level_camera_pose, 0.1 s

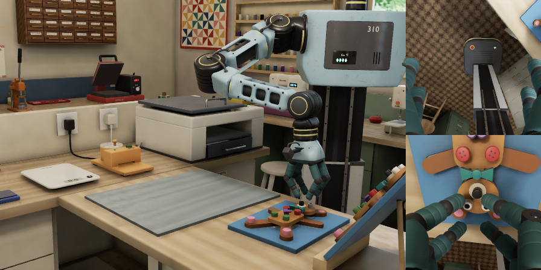R 269 382 1147, 8 99 -7, -72 10 68, 16, tips 18 -16 131, 19 16 131, -19 16 131, -19 -16 131. L 568 55 1171, 0 100 0, -100 0 3, 112, tips 19 66 131, 19 -66 131, -19 -66 131, -19 66 131. Base. Camera 455, 0 21 98, 100 -2 0
R567596537508599493428510568016t500500500i500500500m500500500r500500500 L642514543500600500400500503112t500500500i500500500m500500500r500500500 B500500500

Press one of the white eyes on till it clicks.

R569592536516597485429522567016i500499500
